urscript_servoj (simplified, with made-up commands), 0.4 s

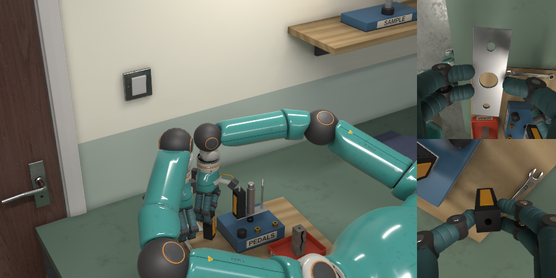R joints 141 19 -92 57 119 -89 -50, 514 126 988, -1 1 -100, -44 90 1, 19, tips 0 -17 144, 12 19 146, -12 19 146. L joints 154 95 -98 111 -60 104 33, 408 307 1082, 0 1 -100, 97 -26 0, 28, tips 0 25 129, 12 -20 132, -12 -20 132. Torso joints 385. Base. Camera -500 986 1962, 67 -57 -49, -65 -76 -1
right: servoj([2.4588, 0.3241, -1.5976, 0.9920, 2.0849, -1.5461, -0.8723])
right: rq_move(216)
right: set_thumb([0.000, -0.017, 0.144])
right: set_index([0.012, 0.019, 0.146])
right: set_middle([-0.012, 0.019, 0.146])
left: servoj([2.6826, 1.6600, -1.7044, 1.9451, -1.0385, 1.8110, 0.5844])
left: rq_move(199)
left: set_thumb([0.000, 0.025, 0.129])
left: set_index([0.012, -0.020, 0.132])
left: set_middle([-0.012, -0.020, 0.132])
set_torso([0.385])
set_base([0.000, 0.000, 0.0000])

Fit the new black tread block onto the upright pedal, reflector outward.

right: servoj([2.6046, 0.2414, -1.5383, 0.6539, 2.1347, -1.7997, -1.0277])
right: rq_move(245)
right: set_thumb([0.000, 0.009, 0.130])
right: set_index([0.012, -0.004, 0.136])
right: set_middle([-0.012, -0.003, 0.137])
left: servoj([2.6813, 1.6598, -1.7053, 1.9457, -1.0388, 1.8095, 0.5843])
left: rq_move(229)
left: set_thumb([0.000, 0.017, 0.126])
left: set_index([0.012, -0.013, 0.129])
left: set_middle([-0.012, -0.012, 0.128])
